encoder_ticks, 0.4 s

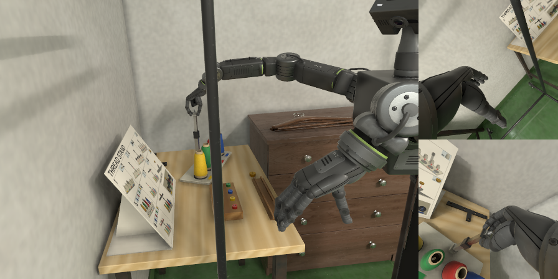R joints 108 47 -114 56 91 -53 25, 683 -424 254, 0 0 -100, 97 -24 0, 17, tips 12 24 104, 20 54 105, 5 54 105, -9 36 47, -18 35 43. L joints 52 118 -40 126 101 -56 20, 370 421 318, 0 0 -100, -100 0 0, 81, tips 13 10 103, 18 -89 104, 3 -90 105, -11 -90 102, -24 -88 86. Torso joints 680. Base. Camera 476 829 605, 11 -93 -35, -99 -10 -6
3271,2584,748,2688,3087,1445,2335,17,12,24,104,20,54,105,5,54,105,-9,36,47,-18,35,43,2638,3390,1590,3487,3193,1408,2273,81,13,10,103,18,-89,104,3,-90,105,-11,-90,102,-24,-88,86,680,0,0,2048

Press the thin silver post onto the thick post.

3256,2585,749,2688,3082,1458,2339,3,13,37,100,20,49,103,5,48,103,-9,36,47,-18,35,43,2636,3388,1593,3486,3192,1407,2275,81,13,10,103,18,-89,104,3,-89,105,-11,-90,102,-24,-88,86,680,0,0,2048
